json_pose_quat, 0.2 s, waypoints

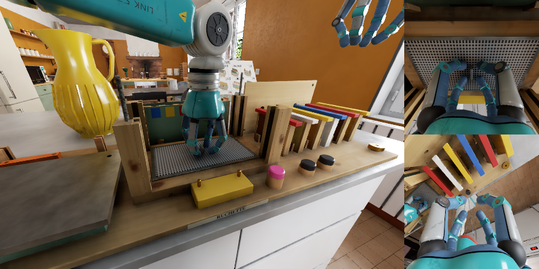R 389 -415 263, 0 0 -100, -98 -21 0, 30, tips 0 -22 123, 21 0 123, 0 22 123, -21 0 123. L 440 -113 49, 2 1 -100, 73 -69 0, 30, tips 0 22 123, 22 0 123, 0 -22 123, -21 0 123. Base. Head -17 24. Camera 165 -27 209, 87 -27 -41, -30 -96 0
{"right": {"position": [0.389, -0.415, 0.263], "rotation": [0.000, 0.778, -0.628, 0.000], "gripper": 0.030, "thumb": [0.000, -0.022, 0.123], "index": [0.021, 0.000, 0.123], "middle": [0.000, 0.022, 0.123], "ring": [-0.021, 0.000, 0.123]}, "left": {"position": [0.440, -0.113, 0.049], "rotation": [0.003, -0.918, -0.396, -0.012], "gripper": 0.030, "thumb": [0.000, 0.022, 0.123], "index": [0.022, 0.000, 0.123], "middle": [0.000, -0.022, 0.123], "ring": [-0.021, 0.000, 0.123]}, "base": [0.000, 0.000, 0.000], "head": [-0.300, 0.419]}

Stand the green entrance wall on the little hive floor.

{"right": {"position": [0.392, -0.408, 0.262], "rotation": [0.000, 0.784, -0.621, 0.000], "middle": [0.000, 0.021, 0.123]}, "left": {"position": [0.440, -0.113, 0.063], "ring": [-0.022, 0.000, 0.123]}, "base": [0.000, 0.000, 0.001], "head": [-0.298, 0.419]}
